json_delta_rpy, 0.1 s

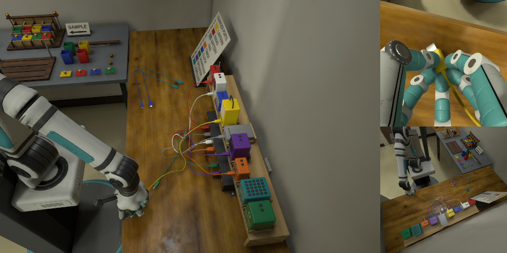R 372 -154 38, -1 -2 -100, 65 76 -3, 9, tips 0 -21 144, 14 -4 148, 6 6 144, -6 5 145, -13 -5 149. Base. Camera 512 -505 906, 9 62 -78, 99 -13 1

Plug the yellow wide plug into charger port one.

{"arm": {"grip": 0.00, "ring": {"ring_x": 1.0, "ring_y": -0.4, "ring_z": 0.7}}}
